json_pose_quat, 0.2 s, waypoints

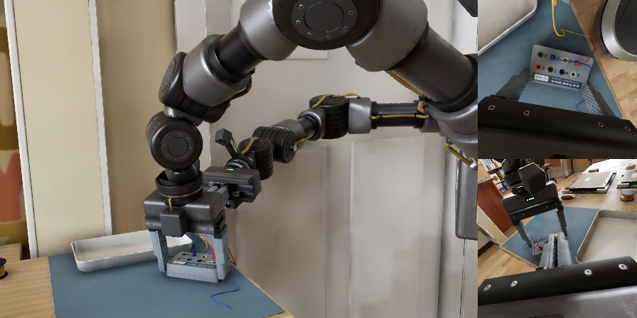R 532 335 86, 8 96 -28, 100 -9 0, 4. L 501 424 22, 2 -21 -98, -100 -9 0, 90. Camera 147 992 297, 42 -89 -16, -90 -43 -2
{"right": {"position": [0.532, 0.335, 0.086], "rotation": [0.406, -0.590, -0.540, -0.442], "gripper": 0.004}, "left": {"position": [0.501, 0.424, 0.022], "rotation": [0.071, 0.735, -0.670, 0.076], "gripper": 0.090}}

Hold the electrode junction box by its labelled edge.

{"right": {"position": [0.535, 0.360, 0.079], "rotation": [0.405, -0.590, -0.539, -0.443], "gripper": 0.000}, "left": {"gripper": 0.080}}
